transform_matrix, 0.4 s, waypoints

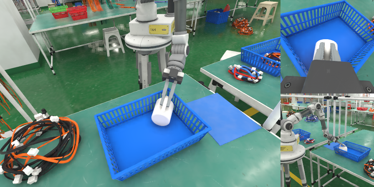R 583 245 103, 84 -8 -54, 2 -99 16, 14. Camera 1003 325 510, -71 -31 -64, -33 94 -8
matrix: 0.549 0.016 0.836 0.583 0.147 -0.986 -0.077 0.245 0.823 0.165 -0.544 0.103; gripper: 0.014

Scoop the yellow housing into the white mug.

matrix: 0.552 -0.094 0.828 0.578 -0.046 -0.996 -0.082 0.232 0.832 0.007 -0.554 0.105; gripper: 0.000
